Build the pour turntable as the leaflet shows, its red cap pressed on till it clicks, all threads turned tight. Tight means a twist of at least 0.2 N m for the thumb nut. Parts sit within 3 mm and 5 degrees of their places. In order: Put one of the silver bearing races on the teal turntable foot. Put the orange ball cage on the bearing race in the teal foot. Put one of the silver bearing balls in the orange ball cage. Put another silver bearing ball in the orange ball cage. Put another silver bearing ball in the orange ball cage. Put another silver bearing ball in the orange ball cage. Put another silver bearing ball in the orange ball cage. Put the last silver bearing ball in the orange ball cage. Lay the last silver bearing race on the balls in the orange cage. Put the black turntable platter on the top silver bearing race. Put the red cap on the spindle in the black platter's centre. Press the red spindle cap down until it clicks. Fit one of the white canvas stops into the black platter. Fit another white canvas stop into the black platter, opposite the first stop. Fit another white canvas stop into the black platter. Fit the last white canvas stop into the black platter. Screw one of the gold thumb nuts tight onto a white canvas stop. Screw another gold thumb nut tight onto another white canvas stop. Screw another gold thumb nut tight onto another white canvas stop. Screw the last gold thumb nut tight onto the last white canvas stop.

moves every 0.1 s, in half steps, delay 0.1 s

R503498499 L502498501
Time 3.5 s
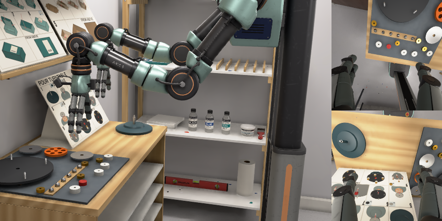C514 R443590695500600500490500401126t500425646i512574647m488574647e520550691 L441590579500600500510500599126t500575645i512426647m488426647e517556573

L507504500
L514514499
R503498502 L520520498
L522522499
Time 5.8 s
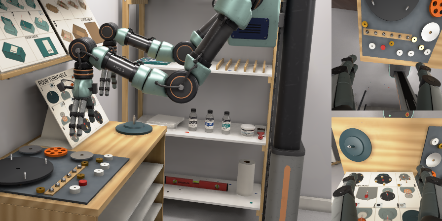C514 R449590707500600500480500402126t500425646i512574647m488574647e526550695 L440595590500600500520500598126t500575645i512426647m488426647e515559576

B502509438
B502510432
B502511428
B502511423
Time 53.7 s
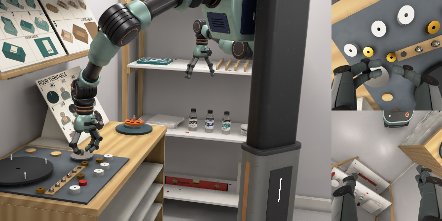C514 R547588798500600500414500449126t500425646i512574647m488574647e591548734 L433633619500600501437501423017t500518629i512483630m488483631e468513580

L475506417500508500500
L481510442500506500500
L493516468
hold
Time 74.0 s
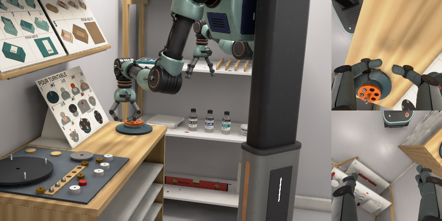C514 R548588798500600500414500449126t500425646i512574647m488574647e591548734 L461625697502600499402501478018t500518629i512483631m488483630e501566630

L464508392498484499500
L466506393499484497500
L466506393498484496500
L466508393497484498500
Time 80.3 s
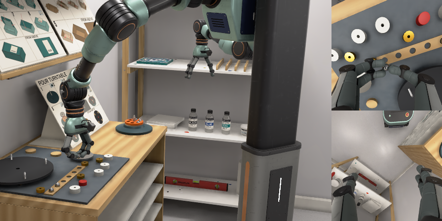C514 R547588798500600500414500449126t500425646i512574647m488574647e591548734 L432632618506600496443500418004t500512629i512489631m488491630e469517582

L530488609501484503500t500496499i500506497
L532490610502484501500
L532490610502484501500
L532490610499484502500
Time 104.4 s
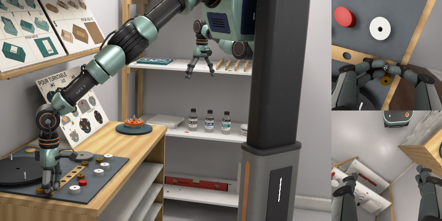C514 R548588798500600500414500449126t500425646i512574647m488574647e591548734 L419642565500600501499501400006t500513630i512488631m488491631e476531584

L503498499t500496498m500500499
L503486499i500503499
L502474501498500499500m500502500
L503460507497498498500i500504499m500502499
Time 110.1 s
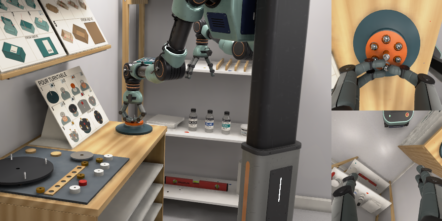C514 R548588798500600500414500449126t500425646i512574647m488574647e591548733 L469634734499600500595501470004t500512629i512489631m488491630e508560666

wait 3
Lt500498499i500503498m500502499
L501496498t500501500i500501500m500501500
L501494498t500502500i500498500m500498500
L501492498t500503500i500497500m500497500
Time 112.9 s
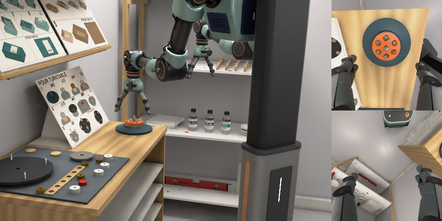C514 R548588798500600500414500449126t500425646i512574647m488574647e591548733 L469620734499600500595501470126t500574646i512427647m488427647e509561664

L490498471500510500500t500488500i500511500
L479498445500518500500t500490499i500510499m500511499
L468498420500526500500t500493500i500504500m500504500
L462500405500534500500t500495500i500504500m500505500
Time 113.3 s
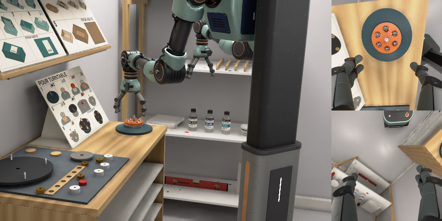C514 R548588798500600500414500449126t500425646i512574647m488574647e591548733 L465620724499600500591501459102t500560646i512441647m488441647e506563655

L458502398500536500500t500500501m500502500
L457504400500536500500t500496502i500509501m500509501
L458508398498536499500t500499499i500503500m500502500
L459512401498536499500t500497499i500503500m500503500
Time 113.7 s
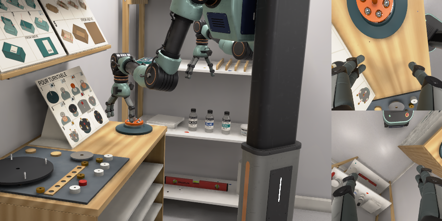C514 R548588798500600500414500449126t500425646i512574647m488574647e591548733 L456621703499600501578501437093t500557647i512446647m488447647e498565635

L460514399500536500500t500488499i500508500m500509500
L458514398500536500500t500501500i500500499m500500499
L458514398500536500500t500503500i500497500m500496500
L460514399500536500500
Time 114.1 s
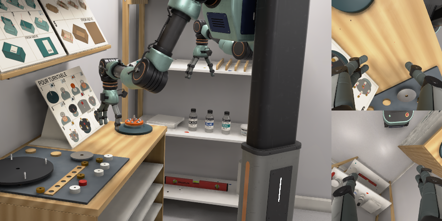C514 R548588798500600500414500449126t500425646i512574647m488574647e591548734 L447624683500600500558500419089t500554646i512448647m488448647e488558614

L461514402500534500500i500497500m500496500
L459514401500534500500
L458514398500536500500
L460514399500536500500
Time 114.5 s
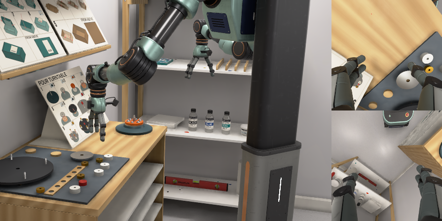C514 R548588798500600500414500449126t500425646i512574647m488574647e591548734 L438628662500600500536500407095t500557646i512445647m488444647e480546598

L463514403500534500500
L465512411500532500500
L471510424500528500500
L480512451499518502500
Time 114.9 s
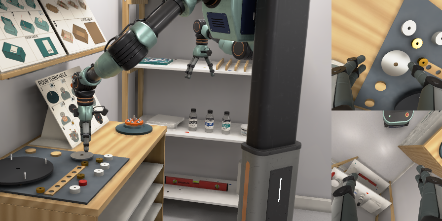C514 R547588798500600500414500449126t500425646i512574647m488574647e591548734 L430631644500600501514501401095t500557646i512445647m488444647e474534589

L490518473499508502500
L499512490500504500500
hold
hold
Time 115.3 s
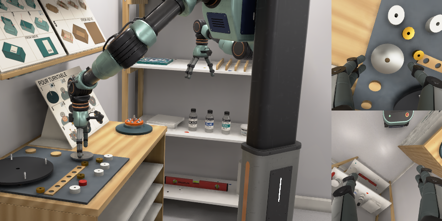C514 R548588798500600500414500449126t500425646i512574647m488574647e591548734 L428633640500600500509500400095t500557646i512445647m488444647e475535589

hold
hold
hold
L504496500
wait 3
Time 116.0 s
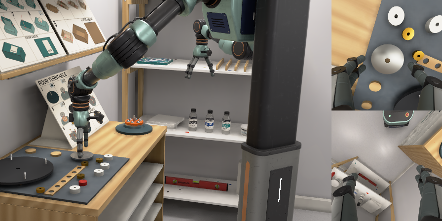C514 R548588798500600500414500449126t500425646i512574647m488574647e591548734 L429633640500600500509500400095t500557646i512445647m488444647e475534589

L505510496
L505522496
L505526496
L504520498
L503510499
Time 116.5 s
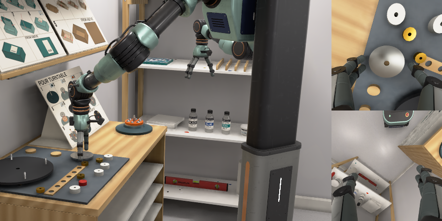C514 R548588798500600500414500449126t500425646i512574647m488574647e591548734 L429638640500600500509500400095t500557646i512445647m488444647e477539591

hold
hold
Lt500495500i500503500m500504500
Li500504500m500505500
Li500504500
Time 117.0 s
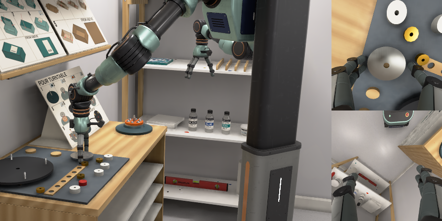C514 R548588798500600500414500449126t500425646i512574647m488574647e591548734 L429639640500600500509500400089t500554646i512447647m488447647e478539591

Lt500498500i500504500m500505500
Lt500498500i500504500m500505500
Li500504500m500505500
Lt500497500i500504500m500505500
Lt500497500i500505500m500500499
Lt500497500i500505500m500499500
Lt500500499i500505500
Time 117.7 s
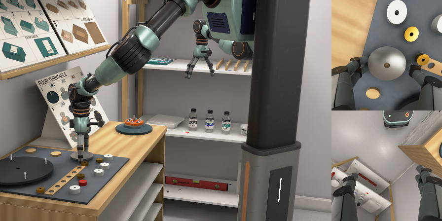C514 R548588798500600500414500449126t500425646i512574647m488574647e591548734 L429639640500600500509500400079t500549646i512454647m488452646e478539591

Lt500492500i500507500m500508501
Lt500481498i500515499m500517499
L503494499t500471496i500521497m500523497
L503478499m500521497
L503460502t500471495i500523497m500522497
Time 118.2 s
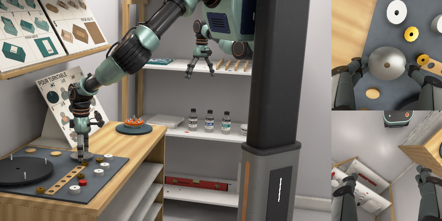C514 R547588798500600500414500449126t500425646i512574647m488574647e591548734 L429639640500600500509500400074t500548645i512456647m488456647e477538590

L508454514499504502500
L516458531500508500500m500522497
L528470559500516500500
L536478584500522500500
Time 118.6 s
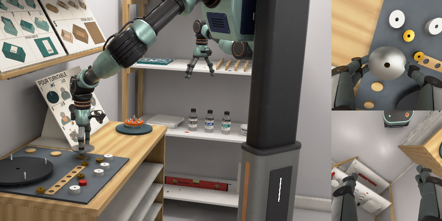C514 R547588798500600500414500449126t500425646i512574647m488574647e591548734 L431631644500600500505500400074t500547645i512456647m488456646e475535589

L542484597500526500500
L543482603500528500500
L547482605500530500500
L545482604500528500500
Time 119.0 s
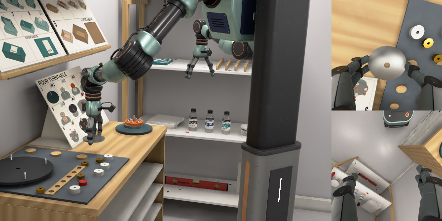C514 R547588798500600500414500449126t500425646i512574647m488574647e591548734 L439628665500600500486500401074t500547645i512456647m488456646e482550602

L547482605500528500500
L546482607502528501500
L545484604502528501500
L544484601500528500500
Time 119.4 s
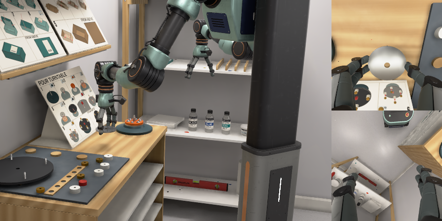C514 R547588798500600500414500449126t500425646i512574647m488574647e591548734 L448625687500600500466500406074t500547645i512456647m488456646e492561621

L547482605500530500500
L547482605499530502500
L545486604499528502500
L545488604500528500500
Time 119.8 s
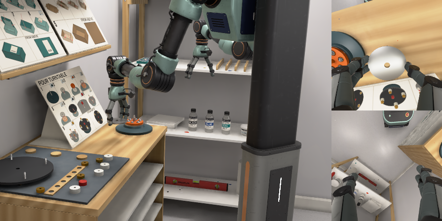C514 R548588798500600500414500449126t500425646i512574647m488574647e591548733 L457622709500600500447500415074t500547645i512456647m488456646e501565644

L547490605500528500500
L543492603502528501500
L541494595502526501500
L535496582502522501500
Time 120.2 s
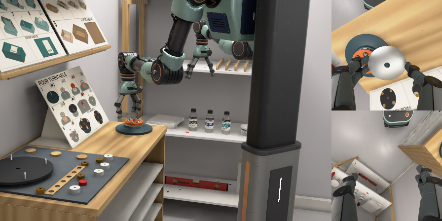C514 R548588798500600500414500449126t500425646i512574647m488574647e591548733 L466621730500600500431500428074t500547645i512456647m488456646e507561664

L525502555500516500500
L515506530500510500500
L507504509
hold
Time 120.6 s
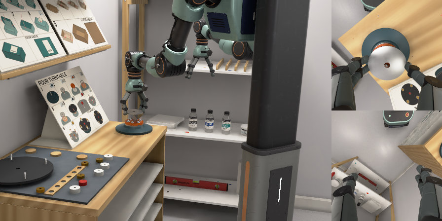C514 R548588798500600500414500449126t500425646i512574647m488574647e591548733 L470622741500600499424499435074t500547645i512456647m488456646e508557671

hold
hold
hold
L501498498
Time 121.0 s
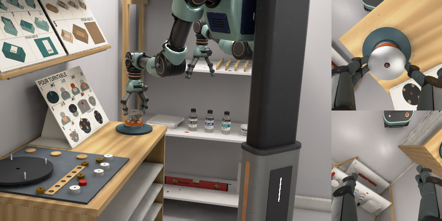C514 R548588798500600500414500449126t500425646i512574647m488574647e591548733 L470622741500600500424500435074t500547645i512456647m488456646e508557671

L501504498
L502512497
L504518498
L504520498
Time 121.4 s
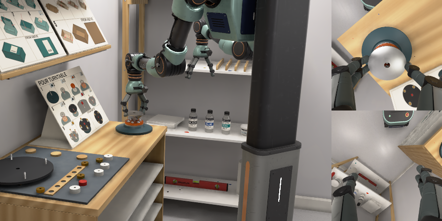C514 R548588798500600500414500449126t500425646i512574647m488574647e591548733 L470625741500600500424500435074t500547645i512456647m488456646e508557671

L501520498
L501522498
L501518498
hold
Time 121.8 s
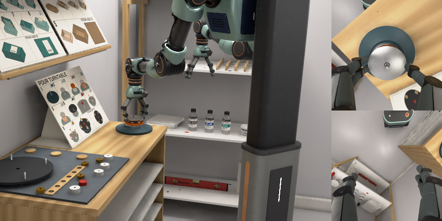C514 R548588798500600500414500449126t500425646i512574647m488574647e591548733 L470630741500600499424500435074t500547645i512456647m488456646e508557672

L501498498
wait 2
Lt500485499i500512499m500511499
Lt500501500i500500501m500500501
L501494498t500501500i500499500m500499500
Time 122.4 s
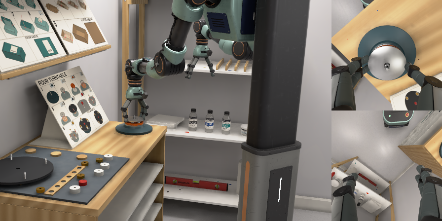C514 R548588798500600500414500449126t500425646i512574647m488574647e591548733 L470631741500600500424500435075t500548645i512455647m488455646e508557672

L501490498t500502500i500497500m500498500
L501476498t500503500i500497500m500497500
L502460497t500507500i500492500m500491500
L502454497t500507500i500492500m500491500
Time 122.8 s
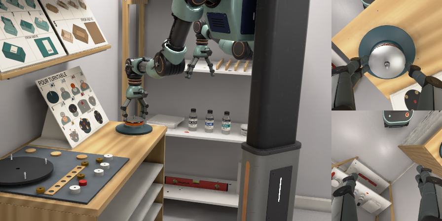C514 R548588798500600500414500449126t500425646i512574647m488574647e591548733 L470627741500600500424500435081t500551645i512452647m488452647e508557671

L502458497
L502474497t500502500
hold
hold
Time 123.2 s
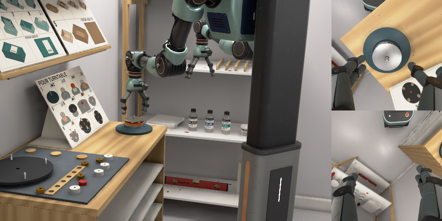C514 R548588798500600500414500449126t500425646i512574647m488574647e591548733 L470621741500600500424500435094t500557645i512445647m488445647e509557671

hold
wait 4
L499498497
hold
hold
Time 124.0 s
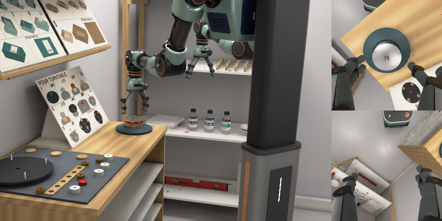C514 R548588798500600500414500449126t500425646i512574647m488574647e591548733 L470621741500600500424500435094t500557645i512445647m488444647e509557671

hold
B499496502
B496484507
B491469513
B487456519
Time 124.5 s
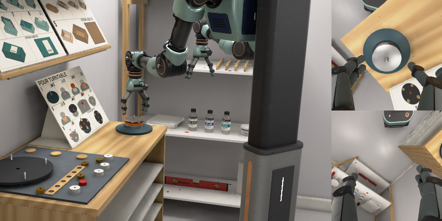C514 R549588799501600500415501447126t500425646i512574647m488574647e595548735 L472621740501600500425500434094t500557645i512445647m488444647e514557671

B486450521
B486450521
B489462516
B493477510
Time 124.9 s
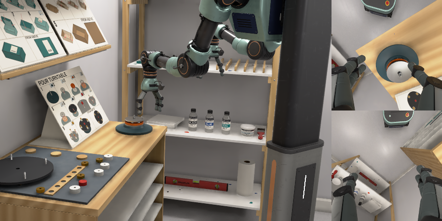C514 R564588803499600500418499443126t500425646i512574647m488574647e610548741 L491620740499600499429499430094t500557645i512445647m488444647e532557672

hold
hold
hold
hold
